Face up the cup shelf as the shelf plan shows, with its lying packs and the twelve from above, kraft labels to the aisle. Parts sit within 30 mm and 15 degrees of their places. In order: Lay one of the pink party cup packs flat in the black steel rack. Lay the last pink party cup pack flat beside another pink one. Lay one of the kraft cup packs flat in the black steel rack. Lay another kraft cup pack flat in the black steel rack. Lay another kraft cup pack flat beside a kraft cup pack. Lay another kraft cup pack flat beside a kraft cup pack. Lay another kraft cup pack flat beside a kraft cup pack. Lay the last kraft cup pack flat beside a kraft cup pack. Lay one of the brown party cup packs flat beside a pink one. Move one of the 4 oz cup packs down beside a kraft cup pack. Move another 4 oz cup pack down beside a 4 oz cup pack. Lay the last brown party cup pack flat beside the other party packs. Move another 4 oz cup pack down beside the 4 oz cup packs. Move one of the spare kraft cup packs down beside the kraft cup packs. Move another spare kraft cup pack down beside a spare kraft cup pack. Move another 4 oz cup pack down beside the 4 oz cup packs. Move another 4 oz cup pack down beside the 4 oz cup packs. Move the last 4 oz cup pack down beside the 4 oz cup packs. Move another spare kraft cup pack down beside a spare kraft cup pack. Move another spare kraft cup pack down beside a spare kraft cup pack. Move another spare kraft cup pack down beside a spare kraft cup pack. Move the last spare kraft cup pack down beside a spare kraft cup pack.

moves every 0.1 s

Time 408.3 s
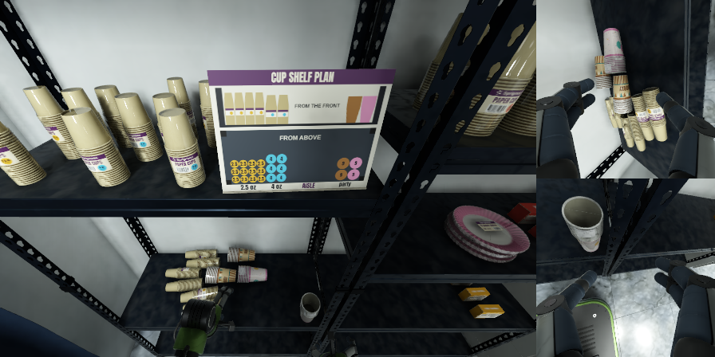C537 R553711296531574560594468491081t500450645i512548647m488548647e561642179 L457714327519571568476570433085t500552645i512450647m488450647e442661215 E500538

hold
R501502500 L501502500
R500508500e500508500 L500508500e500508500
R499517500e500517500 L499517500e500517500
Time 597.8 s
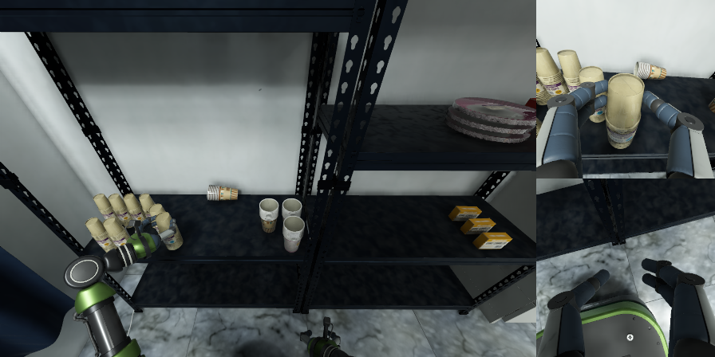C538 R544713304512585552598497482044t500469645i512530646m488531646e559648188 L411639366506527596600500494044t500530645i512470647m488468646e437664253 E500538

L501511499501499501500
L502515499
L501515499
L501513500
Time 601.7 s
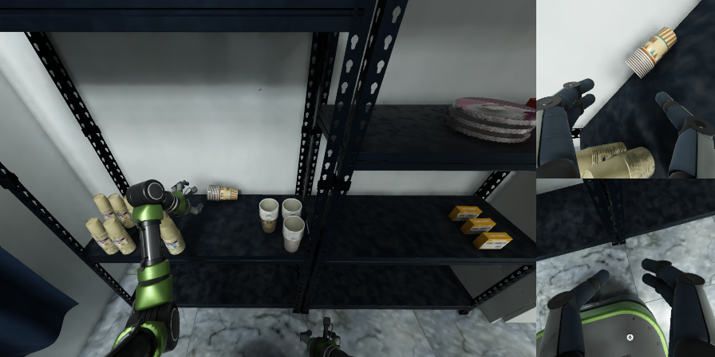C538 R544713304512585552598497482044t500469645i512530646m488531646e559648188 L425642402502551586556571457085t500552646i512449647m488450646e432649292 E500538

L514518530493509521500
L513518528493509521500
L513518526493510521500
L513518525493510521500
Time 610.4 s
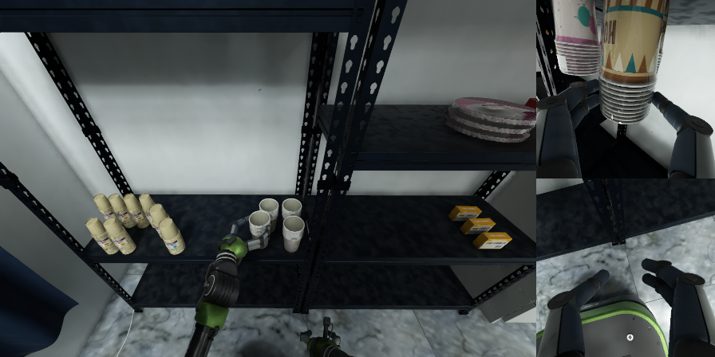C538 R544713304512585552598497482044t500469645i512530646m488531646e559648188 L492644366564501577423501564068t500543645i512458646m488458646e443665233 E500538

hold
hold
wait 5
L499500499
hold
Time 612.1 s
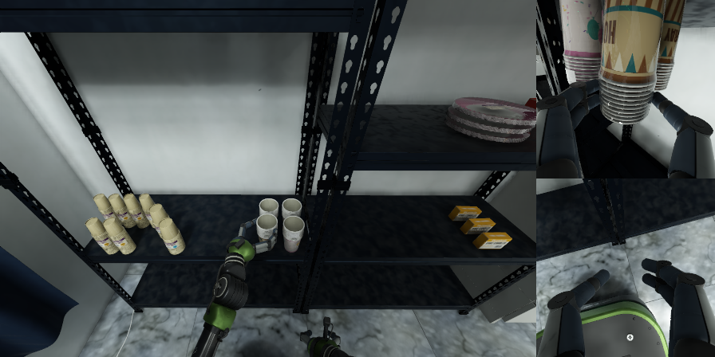C538 R544713304512585552598497482044t500469645i512530646m488531646e559648188 L497648366564500576424500564068t500543645i512458646m488458646e442665234 E500538

L506508500
L503506500t500488499i500509499m500510499
L501504500t500496500i500503500m500503500
Lt500501500i500499500m500499500
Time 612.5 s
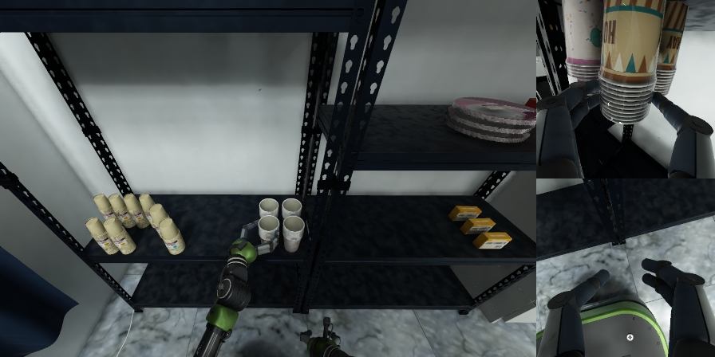C538 R544713304512585552598497482044t500469645i512530646m488531646e559648188 L499650367565500576424500565069t500544645i512457646m488458647e442665235 E500538

Lt500502500i500498500m500498500
Lt500503500i500497500m500497500
Lt500504500i500496500m500496500
hold
Lt500502500
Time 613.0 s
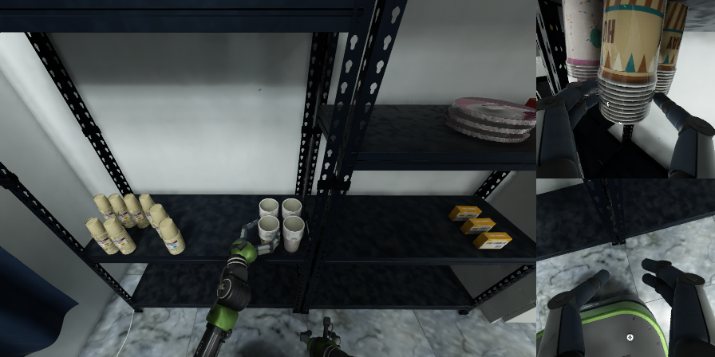C538 R544713304512585552598497482044t500469645i512530646m488531646e559648188 L499650367565500576424500565079t500549645i512453646m488453647e442665235 E500538

hold
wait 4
L494498493
L488496486
L481493478
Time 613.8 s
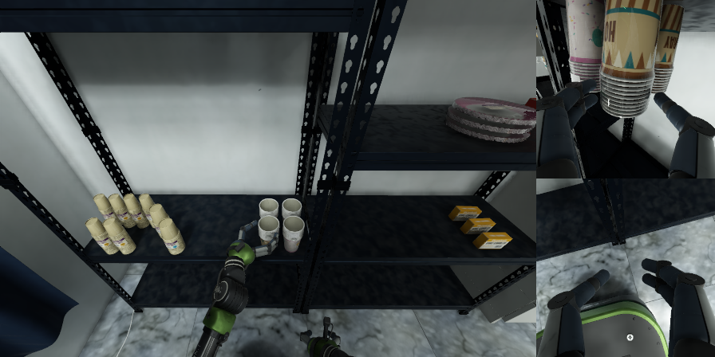C538 R543713304512585552598497482044t500469645i512530646m488531646e559648188 L497650364564500576424500564079t500549645i512453646m488453647e442665232 E500538

L477489474t500495500i500504500m500504500
L471477475501499499500t500494500i500505500m500505500
L467464480502498499500i500505500m500505500
L465452489502497498500i500502500m500502500
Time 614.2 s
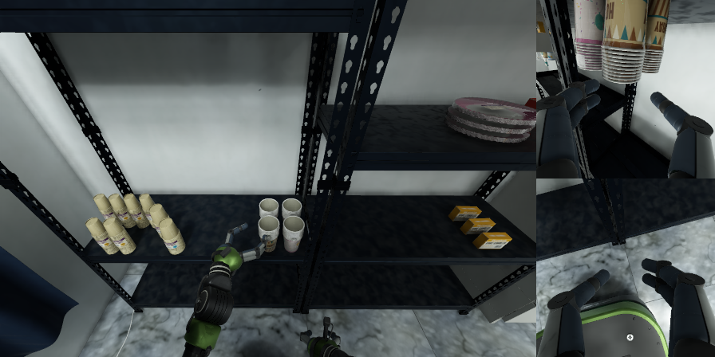C538 R544713304512585552598497482044t500469645i512530646m488531646e559648188 L487641356563499577423500563070t500544645i512457646m488457646e439663223 E500538

L466445498502496498500t500492500i500506500m500506500
L467442507502496497500t500497500i500502500m500502500
L469442513502496497500t500500501m500501500
L471445517502497498500
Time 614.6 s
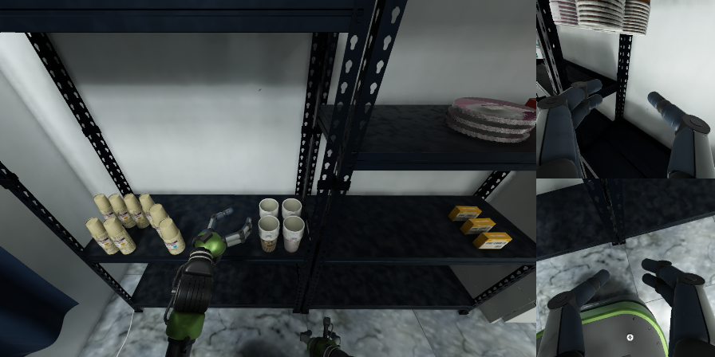C538 R544713304512585552598497482044t500469645i512530646m488531646e559648188 L476622359560496580420501560064t500541645i512460646m488460647e443664227 E500538

L473450519502498499500
L475454519502499499500t500501500
L476457518
L474456518
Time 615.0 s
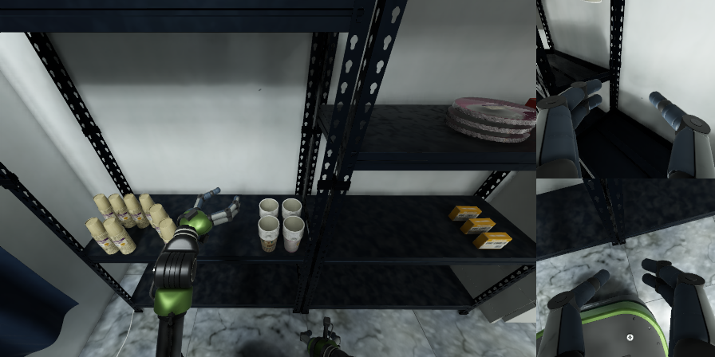C538 R544713304512585552598497482044t500469645i512530646m488531646e559648188 L468609364559493581419501559066t500542646i512459646m488459646e445665241 E500538

L471453518501500499500
L467449516502501499500
L464446514
L461444509502502500500
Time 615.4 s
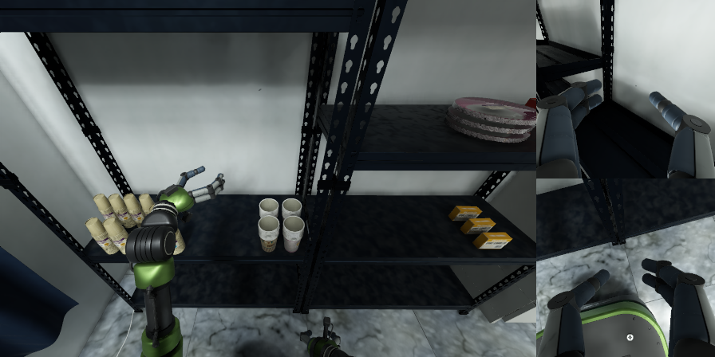C538 R544713304512585552598497482044t500469645i512530646m488531646e559648188 L456590371560492580420500560066t500542646i512459646m488459646e444663260 E500538

L460443504
L460443499502502501500
L461442494
L462443489501502501500
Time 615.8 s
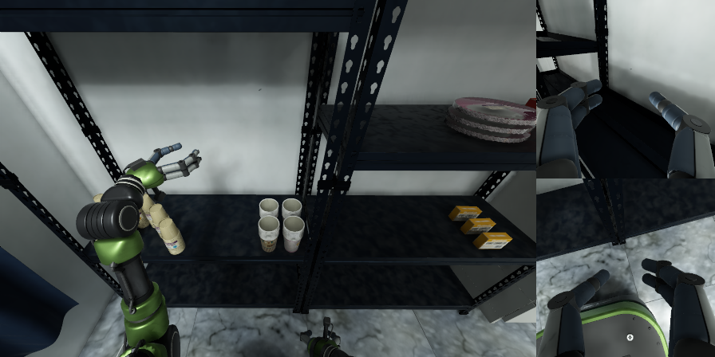C538 R544713304512585552598497482044t500469645i512530646m488531646e559648188 L443571371562491578421499562066t500542646i512459646m488459646e434656280 E500538

L463443484501501501500
L464444479
L465444475501500501500
L467444472501500502500
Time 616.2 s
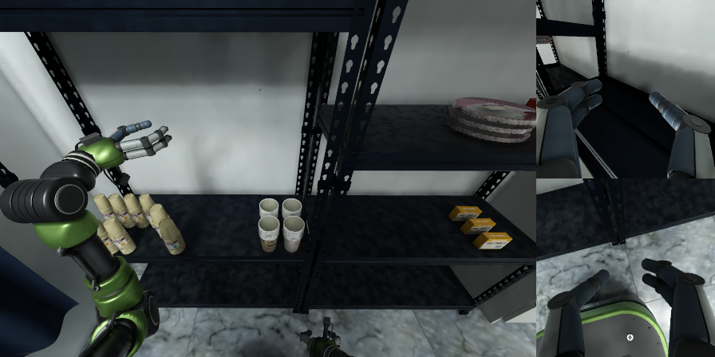C538 R544713304512585552598497482044t500469645i512530646m488531646e559648188 L430552364562491578422498562066t500542646i512459646m488459646e419644294 E500538

L468445470
L469445469500500502500
L470445468500499502500
L472445467
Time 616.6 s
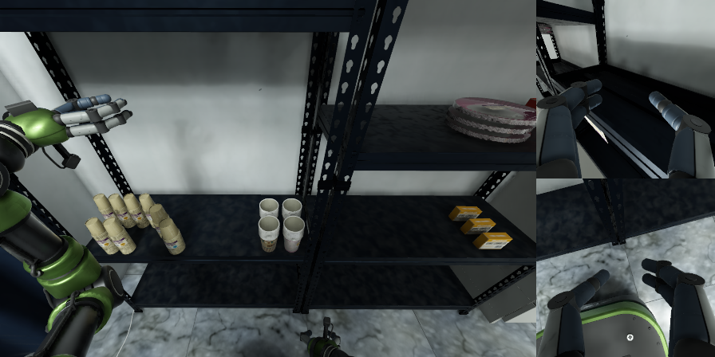C538 R544713304512585552598497482044t500469645i512530646m488531646e559648188 L420534354562492578422496562066t500542646i512459646m488459646e400627301 E500538

L473444467500498501500
L473443469499498501500
L473442471499498501500
L473440476499499501500
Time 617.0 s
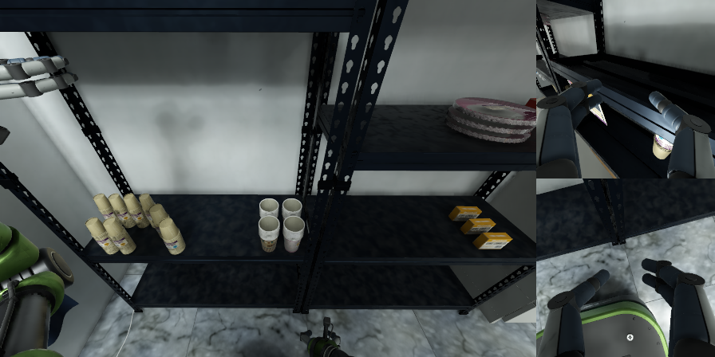C538 R544713304512585552598497482044t500469645i512530646m488531646e559648188 L410515344561494579420495560066t500542646i512459646m488459646e381606300 E500538

L474438482499499501500
L474436491499500501500
L475436500499500501500
L475438511498501501500
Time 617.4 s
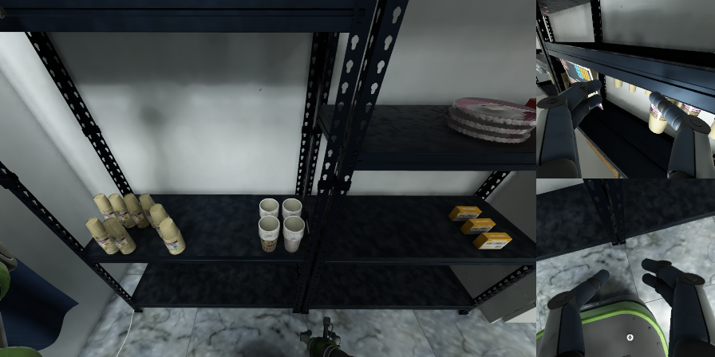C538 R544713304512585552598497482044t500469645i512530646m488531646e559648188 L401494342561496579421495561066t500542646i512459646m488459646e370584295 E500538

L475440520498501500500
L475443528498501500500
L475445533498501499500
L477448535498502499500
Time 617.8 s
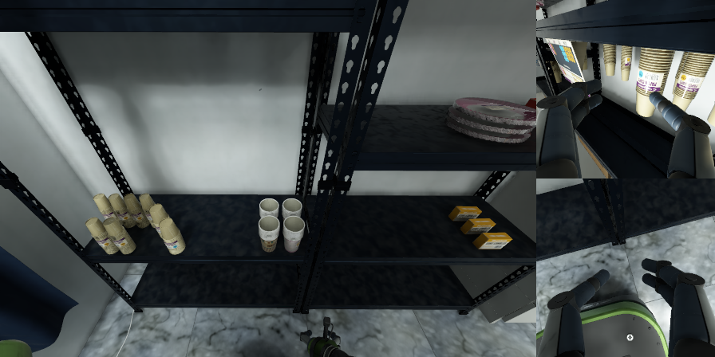C538 R544713304512585552598497482044t500469645i512530646m488531646e559648188 L392475351563499578422497563066t500542646i512459646m488459646e370564297 E500538

L478451535498502499500
L482459531
L486467526499500499500
L492479517
